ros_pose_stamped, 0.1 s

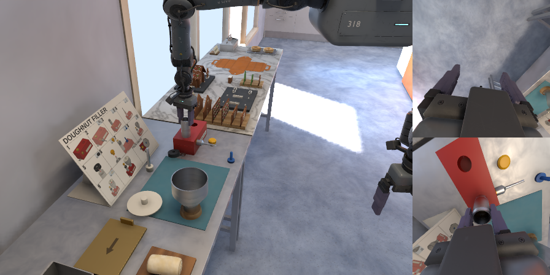R -153 -597 151, 0 1 -100, 46 89 0, 41. L 463 -5 270, 0 0 -100, 0 -100 0, 94. Base. Camera 1027 -455 827, -84 -4 -54, -5 100 0
right_pose: {position: {x: -0.1534, y: -0.5975, z: 0.1515}, orientation: {x: -0.237, y: -0.971, z: -0.002, w: 0.002}}
right_gripper: {position: 0.0415}
left_pose: {position: {x: 0.4634, y: -0.0049, z: 0.2703}, orientation: {x: -1.000, y: 0.000, z: 0.000, w: 0.000}}
left_gripper: {position: 0.0940}
base: {forward: 0.0000, left: 0.0000, turn_left: 0.000}

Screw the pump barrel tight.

right_pose: {position: {x: -0.1532, y: -0.6009, z: 0.1515}, orientation: {x: -0.473, y: -0.881, z: 0.002, w: 0.001}}
right_gripper: {position: 0.0371}
left_pose: {position: {x: 0.4634, y: -0.0056, z: 0.2704}, orientation: {x: -1.000, y: 0.000, z: 0.000, w: 0.000}}
base: {forward: 0.0000, left: 0.0001, turn_left: 0.000}
